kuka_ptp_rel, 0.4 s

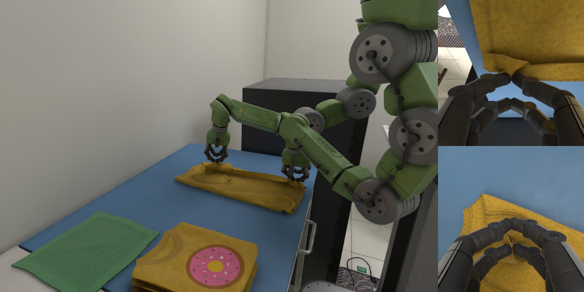R joints -25 13 41 54 115 122 -43, 623 -64 71, 28 -29 -92, -92 -37 -16, 0, tips 18 -4 147, 18 5 147, -18 9 144, -18 -7 145. L joints -38 -36 41 108 165 116 2, 291 -78 48, -2 -49 -87, 100 -5 0, 0, tips 18 8 145, 18 -8 144, -18 -5 144, -18 5 144. Torso joints 693. Base. Camera 182 823 488, 40 -85 -35, -90 -43 -1

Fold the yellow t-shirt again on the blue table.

R: PTP_REL {A1 -1.91, A2 -0.13, A3 -3.75, A4 0.55, A5 1.42, A6 -6.79, A7 3.18}
L: PTP_REL {A1 1.72, A2 7.66, A3 -14.57, A4 8.71, A5 -0.14, A6 2.90, A7 -2.12}
